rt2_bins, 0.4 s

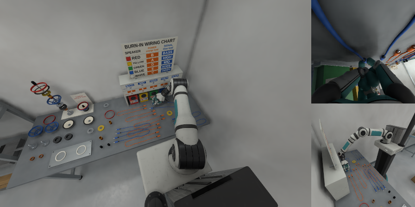R 673 -55 7, 3 63 -77, -22 76 61, 25, tips 0 33 66, -11 14 90, 11 12 144, -10 7 142, 17 5 83. Base. Camera 13 161 919, 57 -20 -80, -33 -94 0

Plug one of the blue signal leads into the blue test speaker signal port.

0 127 128 145 123 131 127 242 128 128 128 128 128 128 128 128 128 128 128 128 128 128 128 128 128 128
